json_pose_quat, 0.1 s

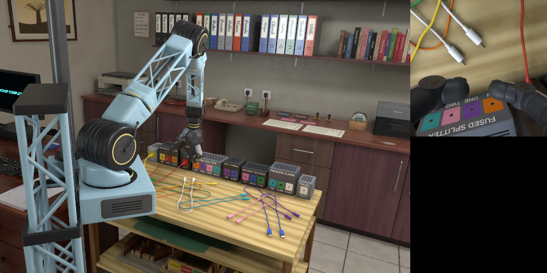R 498 572 908, -4 9 -100, -42 90 10, 20, tips 0 -22 158, 30 125 157, 0 21 160, -30 124 157. Base. Camera -9 -986 1565, 33 89 -31, 94 -34 4
{"arm": {"position": [0.498, 0.572, 0.908], "rotation": [0.009, 0.213, -0.976, -0.047], "gripper": 0.020, "thumb": [0.000, -0.022, 0.158], "index": [0.030, 0.125, 0.157], "middle": [0.000, 0.021, 0.160], "ring": [-0.030, 0.124, 0.157]}, "base": [0.000, 0.000, 0.000]}

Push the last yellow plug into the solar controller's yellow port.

{"arm": {"position": [0.529, 0.529, 0.906], "rotation": [0.008, 0.179, -0.983, -0.047], "gripper": 0.019, "thumb": [0.000, -0.022, 0.157], "index": [0.030, 0.124, 0.158]}}
